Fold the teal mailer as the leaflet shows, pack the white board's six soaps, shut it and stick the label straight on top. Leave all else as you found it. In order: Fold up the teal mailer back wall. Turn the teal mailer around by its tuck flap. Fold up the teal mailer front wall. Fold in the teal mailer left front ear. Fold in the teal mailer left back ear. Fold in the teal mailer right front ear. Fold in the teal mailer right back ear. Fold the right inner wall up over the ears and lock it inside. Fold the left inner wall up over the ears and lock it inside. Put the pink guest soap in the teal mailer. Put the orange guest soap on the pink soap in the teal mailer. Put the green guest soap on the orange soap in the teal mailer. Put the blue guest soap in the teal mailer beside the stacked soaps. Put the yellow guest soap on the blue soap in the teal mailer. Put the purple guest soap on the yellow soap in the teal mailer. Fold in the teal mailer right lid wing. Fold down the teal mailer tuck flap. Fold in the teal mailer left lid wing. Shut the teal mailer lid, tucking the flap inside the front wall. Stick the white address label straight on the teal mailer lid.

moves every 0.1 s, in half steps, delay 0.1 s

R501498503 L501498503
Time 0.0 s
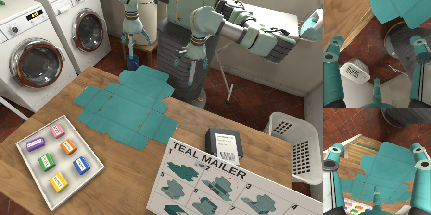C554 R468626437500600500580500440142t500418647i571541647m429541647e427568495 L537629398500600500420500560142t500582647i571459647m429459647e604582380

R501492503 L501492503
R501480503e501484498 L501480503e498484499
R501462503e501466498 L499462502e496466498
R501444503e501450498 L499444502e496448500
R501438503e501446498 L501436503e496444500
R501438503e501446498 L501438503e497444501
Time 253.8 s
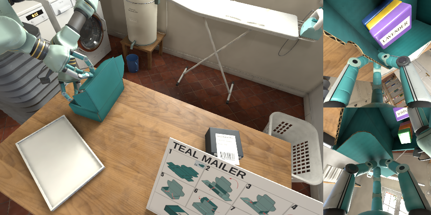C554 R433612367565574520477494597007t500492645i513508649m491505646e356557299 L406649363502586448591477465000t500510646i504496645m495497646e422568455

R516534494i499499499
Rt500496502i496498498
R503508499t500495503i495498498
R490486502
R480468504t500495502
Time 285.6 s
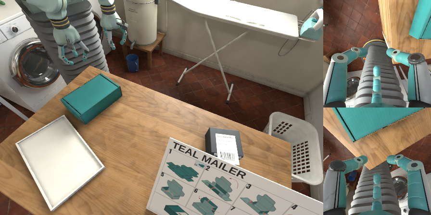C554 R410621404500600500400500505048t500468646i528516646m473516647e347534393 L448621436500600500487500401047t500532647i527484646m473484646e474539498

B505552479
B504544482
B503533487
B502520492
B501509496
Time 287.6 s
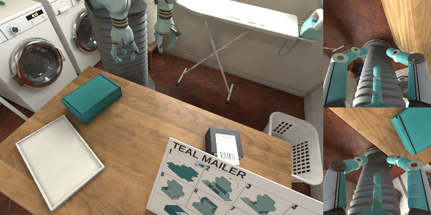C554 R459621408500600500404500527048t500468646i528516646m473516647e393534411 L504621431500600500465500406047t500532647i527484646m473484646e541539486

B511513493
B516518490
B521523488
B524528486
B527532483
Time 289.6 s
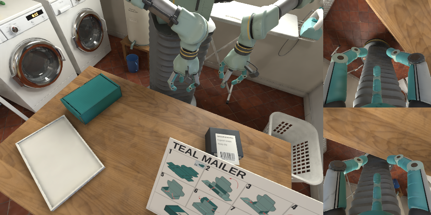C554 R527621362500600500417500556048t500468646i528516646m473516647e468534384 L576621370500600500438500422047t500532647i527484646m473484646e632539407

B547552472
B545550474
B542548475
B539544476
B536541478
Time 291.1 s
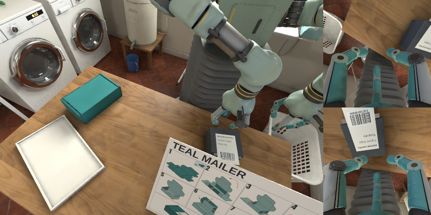C554 R559621325500600500429500570048t500468646i528516646m473516647e503534359 L609621323500600500424500435047t500532647i527484646m473484646e668539353

hold
hold
hold
hold
R501490503506518496500t500504500i496498500m504497500
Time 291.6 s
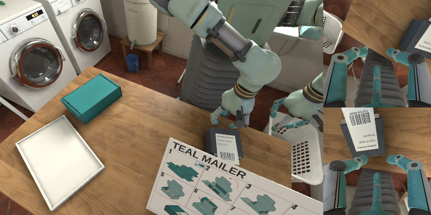C554 R559621325500600500429500570048t500468646i528516646m473516647e503534359 L608621323500600500424500435047t500532647i527484646m473484646e668539353

R498482504514536494500
R497476505520550492500t500504500m504498500
R496476505524556492500t500501500i500499500m501500500
R496476505527562491500t500505498i494496498m507496497
R496474505529568492500t500501500i498499500m501500500
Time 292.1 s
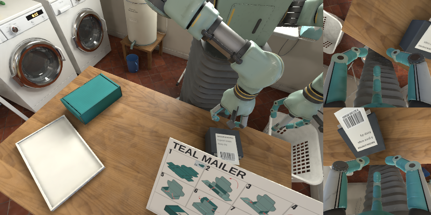C554 R559617326507599511453493588039t500473646i525514646m477514647e500536359 L608621323500600500424500435047t500532647i527484646m473484646e668539353

R494474504532574493500t500503500i496498499m505497499
R491474505537578493500t500507498i492495497m509495497
R489476504538578494500t500499501i501501501m498501501
R488476503538578494500i503502502
R488478503539578497500
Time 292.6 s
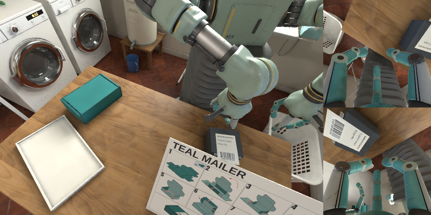C554 R557612326524593528507470595028t500477646i519511645m482510645e495540360 L608621323500600500424500435047t500532647i527484646m473484646e668539353

R486480502543578499500e478516505
R484482501545576500500
R482484500545576500500
R482486500547574500500
R482490500549574500500
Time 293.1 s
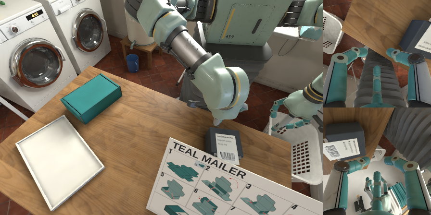C554 R554608326545581536555443561036t500474647i522513647m478513647e488543362 L608621323500600500424500435047t500532647i527484646m473484646e668539353

R481492497551572500500
R480496495552572499500e459542511
R480498495554570500500e460542514
R480500495555570498500
R479504492556568499500
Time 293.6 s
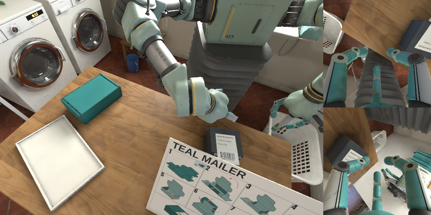C554 R550607325566566535571430498036t500474647i522513647m478513647e478550366 L608621323500600500424500435047t500532647i527484646m473484646e668539353

R480508490559566498500e463544517
R479512488562566497500e463550517
R480516486563564495500e467544517
R479520483563564493500
R483524480563562490500
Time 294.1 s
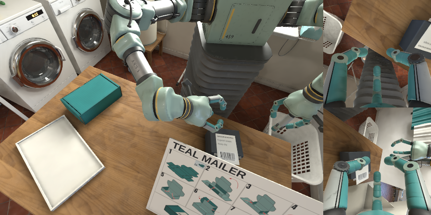C554 R546609322583550523551444435036t500474647i522513647m478513647e470559371 L608621323500600500424500435047t500532647i527484646m473484646e668539353

R483530476565560490500e478548514
R485536472566558488500e482554509
R488544465568558484500
R491550460567556482500
R493560454565552481500
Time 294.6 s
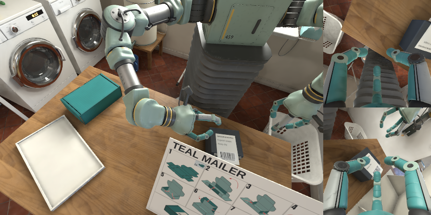C554 R542617314594534503509485402036t500474647i522513647m478513647e466569374 L608621323500600500424500435047t500532647i527484646m473484646e668539353

R497564452563548480500
R504566451559544480500
R508566451553538479500
R512562452543532481500
R512556457536526482500
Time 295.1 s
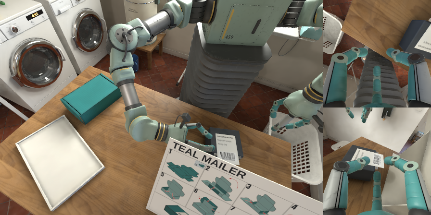C554 R542631303596521484477532408036t500474647i522513647m478513647e470582370 L608621323500600500424500435047t500532647i527484646m473484646e668539353

R510534471523516489500
hold
R503500499
hold
hold
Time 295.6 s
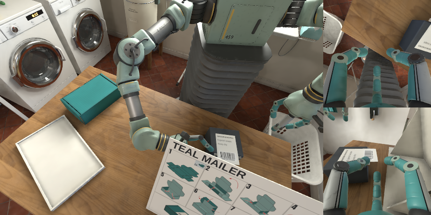C554 R543638297596517477472545415036t500474647i522513647m478513647e473587367 L608621323500600500424500435047t500532647i527484646m473484646e668539353

R522504504499494497500
R539510506498488495500
R551512505496486494500
R548508501498488495500
R545502500499490497500
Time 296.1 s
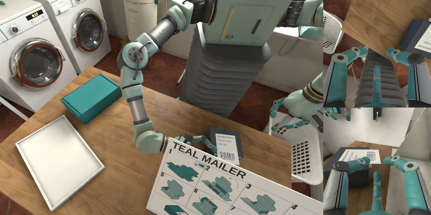C554 R549640298598514483479545413036t500474647i522513647m478513647e479591364 L608621323500600500424500435047t500532647i527484646m473484646e668539353

R540500500499492497500t500505500i496498500m504498500
R527498500t500506500i495497500m504497500
Rt500509500i492495500m508496500
R504500502t500506500i495497500m505497500
Rt500506500i495497500m505497500
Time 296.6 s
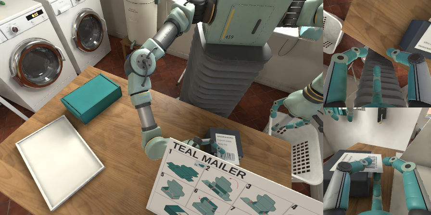C554 R555640297598512487483545412023t500481647i517510647m483510647e483592361 L608621323500600500424500435047t500532647i527484646m473484646e668539353

R503500504t500506500i495497500m505497500
Rt500506500i495497500m505497500
Rt500506500i495497500m505497500
Rt500506500i495497500m505497500
Rt500506500i495497500m505497500
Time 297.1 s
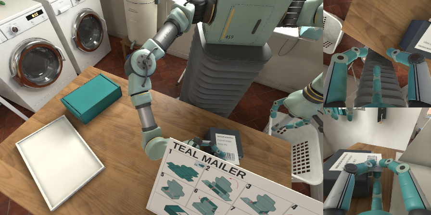C554 R555641297598512487483545412006t500490647i510506647m490506647e483593361 L608621323500600500424500435047t500532647i527484646m473484646e668539353

Ri494497499m505497499
Rt500505497i493496496m507496496
Rt500515490i481489486m519489486
Rt500523483i472484475m529483475
Rt500525482i470483472m530482472
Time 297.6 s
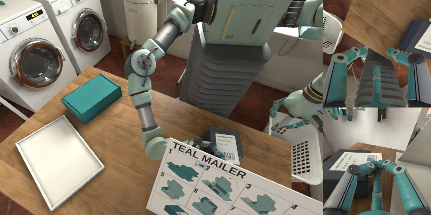C554 R556641297598512488483545412000t500494646i506503646m493504647e483593361 L608621323500600500424500435047t500532647i527484646m473484646e668539353

Rm530482473
hold
hold
hold
R497484505485500499500
R498472508468500498500
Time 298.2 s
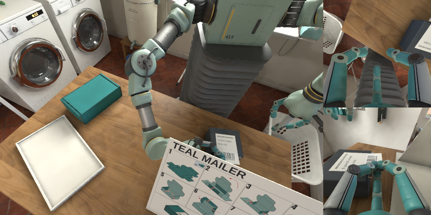C554 R556640297598512487483543411000t500495646i505503646m493504646e483593361 L608621323500600500424500435047t500532647i527484646m473484646e668539353

R498460513454500498500
R499454515452500499500
R501448521450500498500
R499442524450498498500
R500436527454498498500
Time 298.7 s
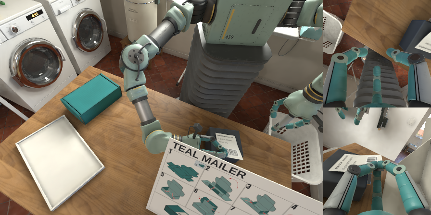C554 R556631300599506484484510402000t500495646i505503646m494504646e475591367 L608621323500600500424500435047t500532647i527484646m473484646e668539353

R497428525462496497500
R495420524469494496500
R494420522475492497500
R495442515
R498470508494496499500
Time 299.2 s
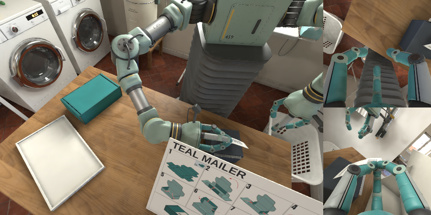C554 R554616305599501487487488402000t500495646i505503646m494504646e470586371 L608621323500600500424500435047t500532647i527484646m473484646e668539353

R501490503
hold
hold
hold
hold
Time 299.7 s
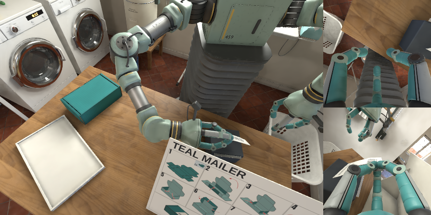C554 R554614305599500488488487402000t500495646i505503646m494504646e469585371 L608621323500600500424500435047t500532647i527484646m473484646e668539353

hold
R504496502
hold
hold
hold
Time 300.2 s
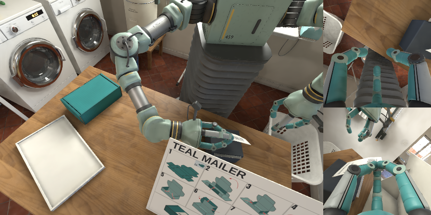C554 R554614305599500488488487402000t500495646i505503646m494504646e469585371 L608621323500600500424500435047t500532647i527484646m473484646e668539353

hold
B500497494
B500492484
R498498504 B500486473
B500480462
B500475451
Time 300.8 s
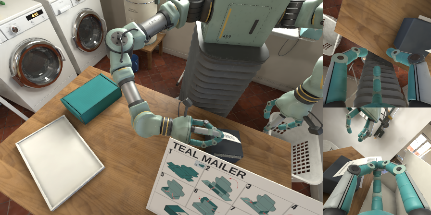C554 R540614308598501481481487403000t500495646i505503646m494504646e459585380 L595621322500600500420500440047t500532647i527484646m473484646e656539348

B499470442
B498466435
B498463428
B498461423
B498460420
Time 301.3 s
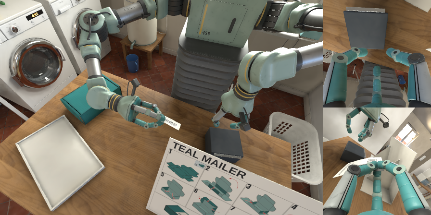C554 R496614323592500460461487409000t500495646i505503646m494504646e435585406 L553621325500600500409500459047t500532647i527484646m473484646e624539338

B498459418
B498458418
B498459421
B498461425
B498464430
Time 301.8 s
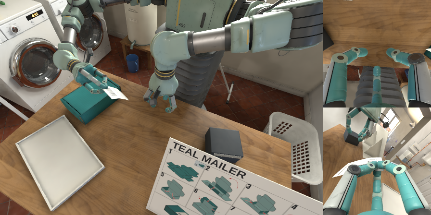C554 R438614362575500433434487426000t500495646i505503646m494504646e406585465 L493621346500600500401500490047t500532647i527484646m473484646e560539336

B498468436
B499472444
B500477454
B500482465
B500488476
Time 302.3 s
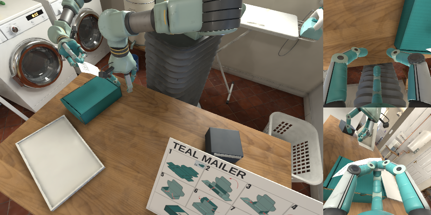C554 R412614393561500421421487440000t500495646i505503646m494504646e400585500 L463621367500600500400500509047t500532647i527484646m473484646e527539345

B500493487
hold
hold
hold
hold
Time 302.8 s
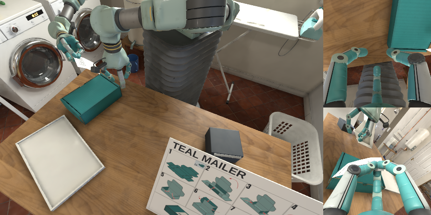C554 R410614396559500419420487442000t500495646i505503646m494504646e399585504 L460621370500600500401500511047t500532647i527484646m473484646e523539346

hold
R505492498492506494500 L499488502500510504500t500495500i496503500m504502500
R511488492481514489500 L499478497501522507500t500488500i490506500m510506500
R518486486475522483500 L496470494499534511500t500488500i490506500
R519484485470526483500 L493470492499540511500t500488500i489506500m510506500
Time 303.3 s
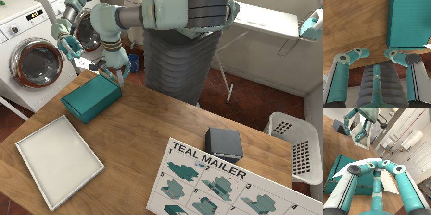C554 R410613396555492417417486446000t500495646i505503646m494504646e400587505 L459619370498600500402498519034t500524647i522487647m478487646e523539346

R517484484469530482500 L487472489501544512500t500489500i489506500m510506500
R515484483468532484500 L485476486501546512500t500495500i495503500m509505500
R519486480469534487500 L482482482501548512500t500496500i495503500m504503500
R521488479469536490500 L481486480501548512500t500498499i497502499m502501499
R522490477473538491500 L477492478501548512500t500493497i491505496m506504496
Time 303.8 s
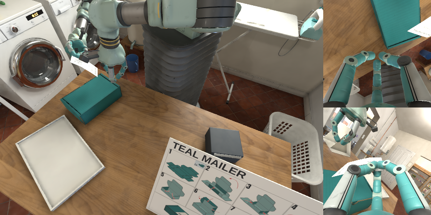C554 R413609391530464411405487473000t500495646i505503646m494504646e405607509 L454614367489599504417489554008t500512647i511494647m489494647e527539344

R522492477477540493500 L475496474498548513500t500498499i497502498m503502499
R521496475482540496500 L473500473498548513500t500496498i494503497m507504497
R523500476487542498500 L473502473499548511500t500494497i492505495m509505495
R521502475494542499500 L475508474499546511500t500502502i502499502m498499502
R523506476499542497500 L475510474499546511500t500503502i503498502m497498502
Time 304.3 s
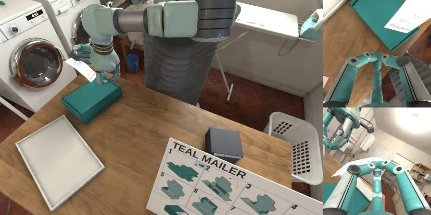C554 R416609385501452412401488506000t500495646i505503646m494504646e417629507 L448614361483598509443483580000t500508645i507497645m493496645e527543343

R521510475505542498500e601612471 L475514474498548513500
R520512477511540496500e622616464 L475516474498548513500
R518512482512534497500e613596464 L478518481498542513500
R517510488512526497500e585564468 L485516486499534511500
R513508491512522497500e534522476 L488514488498528508500
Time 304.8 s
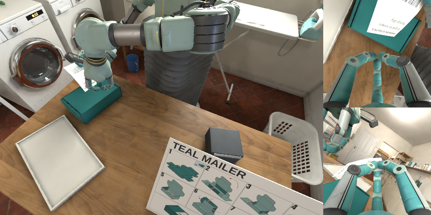C554 R419612380475459412406489532000t500495646i505503646m494504646e439651501 L442618356478596515474480594005t500511647i509495647m491495646e525550341

R512508488516524494500e495496478 L488514488497530510500
R512514484522528491500e479484470 L486520489497536512500
R516522481529530487500 L487524489497538512500
R516524481531530486500 L489524490497536512500
R517524484529526485500 L494522495497532512500
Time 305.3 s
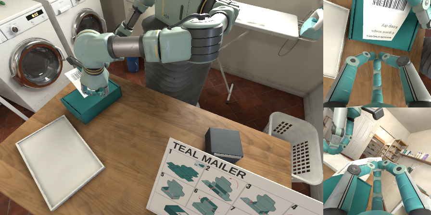C554 R421615377457473414412490547000t500495646i505503646m494504646e438650496 L439622354476595519498480598006t500511647i509495647m491495646e524554340

R514520485528524485500 L496518498495528511500
R512514490520518487500 L498512499496522509500
R507506495512510493500 L499506502
hold
hold
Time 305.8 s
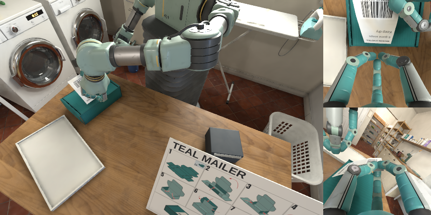C554 R423620374444491418419489557000t500495646i505503646m494504646e440650487 L438626353473594521516483597006t500511647i509495647m491495646e524559339

hold
hold
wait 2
R498498504 L501496503
hold
hold
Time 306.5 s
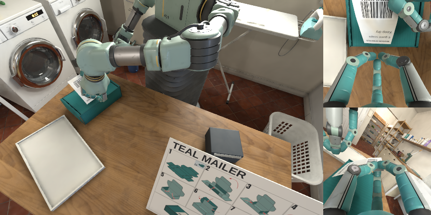C554 R422620374444491418418489557000t500495646i505503646m494504646e440650487 L438626353473594521516483597006t500511647i509495647m491495646e524559339

hold
R501496503
hold
R501498503 L501498503
R500508504498500504500 L500500504
R501520507499498506500 L498504504
R501524507 L497506505500502500500
R500522504 L497506505
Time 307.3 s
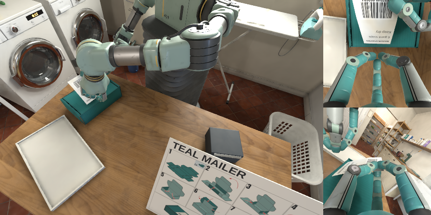C554 R422622375444490417418488556000t500495646i505503646m494504646e441651489 L438627353473594521516483597006t500511647i509495647m491495646e523559339

R498516504501500503500 L497506505
R498512504503500504500 L497506505
R496510507510500512500 L497506505
R494510508517500520500 L497506505
R494508508523502527500 L497506505500502500500
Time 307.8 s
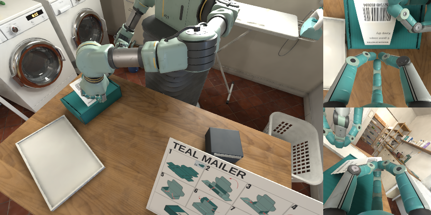C554 R421626376445490417419482556000t500495646i505503646m494504646e440651491 L437629354473594521517483597006t500511647i509495647m491495646e522560340

R495508506527502531500 L497506505
R498506504530502535500 L497506505
R501504503531502537500 L497506505
R504502502531502537500 L497506505
R504502500530502535500 L499504506
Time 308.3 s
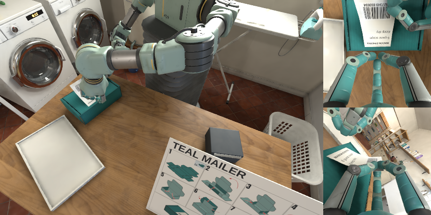C554 R420628376446495416428451550000t500495646i505503646m494504646e434646492 L436631354473594522518483597006t500511647i509495647m491495646e521562340

R505502498528502534500 L499504506500502500500
R505500498525502530500 L499504506
R503498499517500520500 L498504504
R502498501509500509500
L501498503
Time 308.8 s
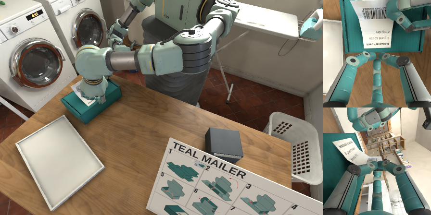C554 R421629376445499416442429539000t500495646i505503646m494504646e430643490 L435632355474594522519483597006t500511647i509495647m491495646e520563341

hold
hold
L490500511
L480504519
L469512527
